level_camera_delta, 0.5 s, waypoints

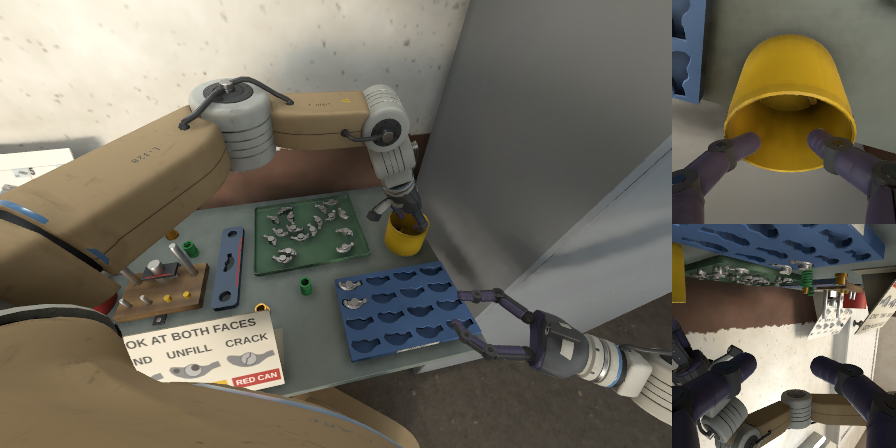R 214 398 169, -86 18 49, -50 0 -87, 39, tips 0 -28 146, 0 27 146. L 178 433 413, 37 91 21, -57 4 82, 34, tips 0 25 146, 0 -25 146. Base. Head 25 47. Camera 1347, 0 73 68, 100 0 0

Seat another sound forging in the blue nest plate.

R500500500500500500501t500499500i500500500 L483475500497496502491t500495499i500505499 B500500500 E499500
